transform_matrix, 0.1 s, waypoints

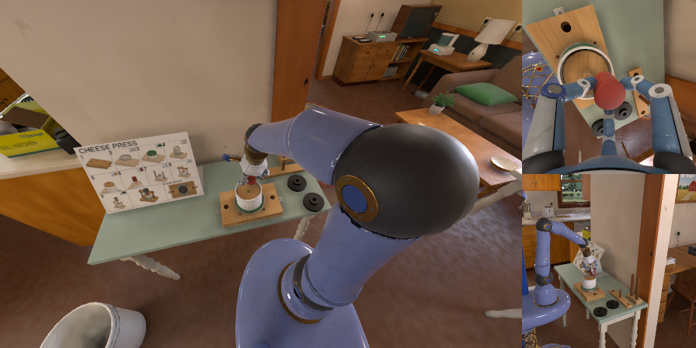R 441 109 196, 31 9 -95, 70 -70 17, 38, tips 0 -28 146, 23 13 145, -23 13 146. Base. Camera 15 139 716, 63 -10 -77, -16 -99 0
matrix: 0.645 0.697 0.314 0.441 0.711 -0.698 0.088 0.109 0.281 0.166 -0.945 0.196; gripper: 0.038; thumb: 0.000 -0.028 0.146; index: 0.023 0.013 0.145; middle: -0.023 0.013 0.146
base: 0.000 0.000 0.000

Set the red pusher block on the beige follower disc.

matrix: 0.631 0.718 0.295 0.418 0.727 -0.680 0.099 0.122 0.271 0.152 -0.950 0.191; gripper: 0.024; thumb: 0.000 -0.003 0.134; index: -0.005 -0.004 0.128; middle: 0.007 -0.007 0.127
